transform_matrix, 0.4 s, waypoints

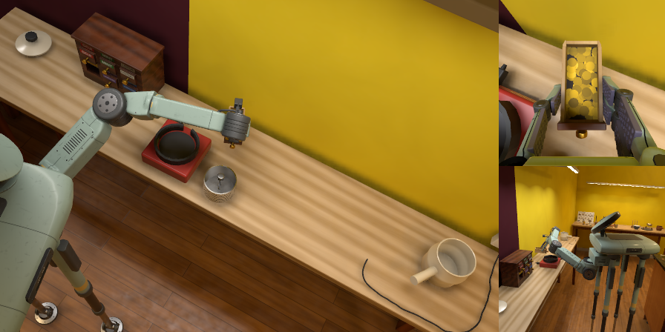R 633 -505 106, 57 5 -82, 11 -99 1, 53. Base. Camera -261 -571 1377, 51 -1 -86, 19 -97 12
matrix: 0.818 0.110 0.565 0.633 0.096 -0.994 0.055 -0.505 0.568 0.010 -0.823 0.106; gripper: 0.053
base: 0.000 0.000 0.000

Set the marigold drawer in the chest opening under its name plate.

matrix: 0.743 -0.139 0.655 0.631 -0.103 -0.990 -0.094 -0.343 0.662 0.003 -0.750 0.145; gripper: 0.044
